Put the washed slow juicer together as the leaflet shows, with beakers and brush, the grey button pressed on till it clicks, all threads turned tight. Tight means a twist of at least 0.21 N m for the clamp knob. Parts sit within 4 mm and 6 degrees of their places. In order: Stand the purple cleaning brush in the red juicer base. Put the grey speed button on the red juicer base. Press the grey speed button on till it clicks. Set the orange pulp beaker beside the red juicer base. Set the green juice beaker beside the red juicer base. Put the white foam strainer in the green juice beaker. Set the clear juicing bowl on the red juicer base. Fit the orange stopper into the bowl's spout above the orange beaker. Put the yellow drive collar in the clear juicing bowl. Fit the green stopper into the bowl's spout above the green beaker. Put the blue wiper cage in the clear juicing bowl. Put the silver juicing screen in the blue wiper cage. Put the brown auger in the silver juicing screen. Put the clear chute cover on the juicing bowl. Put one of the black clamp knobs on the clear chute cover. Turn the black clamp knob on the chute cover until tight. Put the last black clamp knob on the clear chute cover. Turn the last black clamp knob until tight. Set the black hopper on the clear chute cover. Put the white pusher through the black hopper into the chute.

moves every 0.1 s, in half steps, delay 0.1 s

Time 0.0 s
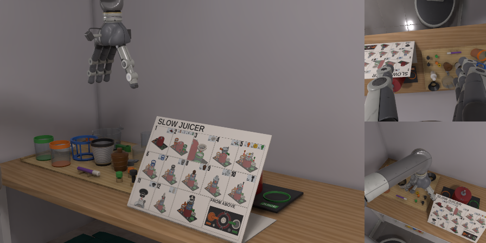C513 R445553623500600500431500572152t500408676i530590678m500590678r470590678e359481576

hold
Ri500503499r500503499
Ri500513494r500513494
Ri500520490r500520490
Ri500528482r500528482
Ri500522485r500522485
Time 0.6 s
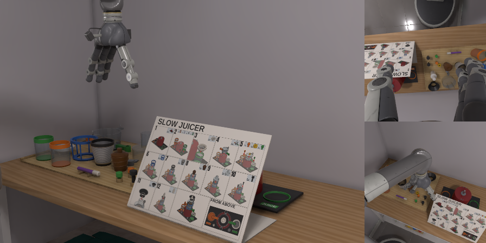C513 R445553623500600500431500572152t500408676i530609669m500590678r470609669e359481576

Ri500515489r500515489
Ri500507494r500507494
hold
Rt500501500m500499500
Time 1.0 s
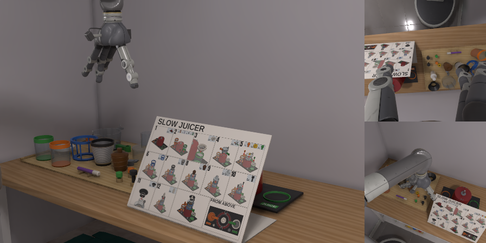C513 R445553623500600500431500572152t500407676i530621660m500590678r470621660e359481576

R499496502t500509500m500491500
R498488503500502500500t500512500m500488500
R491494511500508500500t500511500m500489500
R483510522501514498500t500509499m500490499
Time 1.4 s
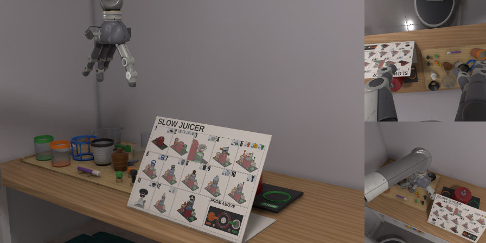C513 R445551624500600500433500574137t500418676i530620661m500578679r470620661e359481576

R477530530502530497500t500508499m500489499
R474544536502552497500t500507500m500489500
R474548533502566494500t500506500m500488500
R478546528503570492500t500507500m500488500
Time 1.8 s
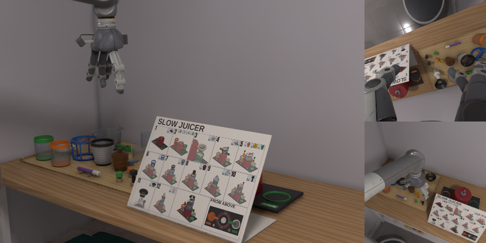C513 R439560632503600501463501593116t500426676i530620661m500565678r470620661e356480576

R480540525503572492500t500508500m500488500
R481538524501572493500t500508500m500488500
R483538525501572493500t500509500m500488500
R481538524501572493500t500509500m500488500
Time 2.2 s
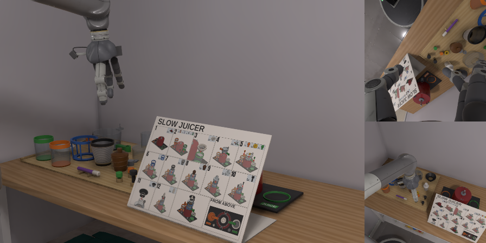C513 R435569637509600498518500598093t500435676i530620661m500551678r470620661e355480577

R481538524498574493500t500509500m500488500
R483538525497574495500t500510500m500488500
R483540528497576495500t500510500m500488500
R481542528495580493500t500510500m500488500
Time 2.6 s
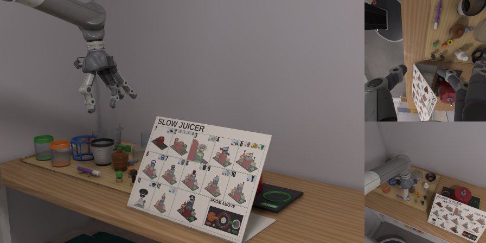C513 R432578642510599490569501573068t500445676i530620661m500537678r470620661e357482583

R481544528495584493500t500511500m500495500
R480548532494590495500t500511500m500495500
R478552534491596498500t500512500m500497500
R480554535490600500500t500512499m500497500
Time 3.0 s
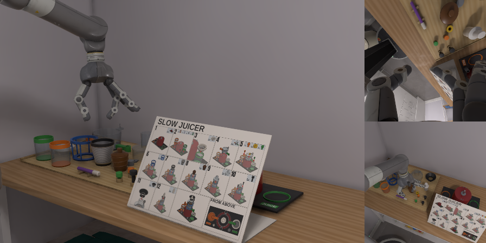C513 R426590650500598478600500503047t500458676i530620661m500529678r470620661e362487596

R478554534492602501500t500513499
R481554531493602502500t500505499i500504496m500491498r500504496
R481552531492602504500i500505496m500499500r500505496
R481554531493602505500t500503499m500497499
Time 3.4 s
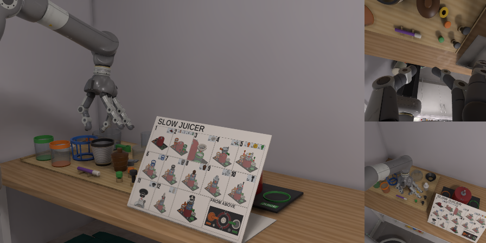C513 R422600656483596478579500439034t500466676i530620661m500524677r470620661e368495609

R479554530495602506500t500512497i500502498m500487495r500502498
R478552528498600509500t500504501i500503497m500503501r500503497
R478552528500600510500t500502500i500502498m500499500e502514520
R478554528501602508500t500498502i500505496m500510503r500505496
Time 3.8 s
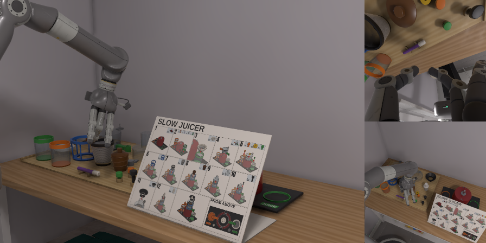C513 R416613664464593498503500400027t500471675i530620661m500522677r470620661e371500615

R476556527501600508500
R477558526504588508500m500505501
R477562526505572504500
R481558521503548502500
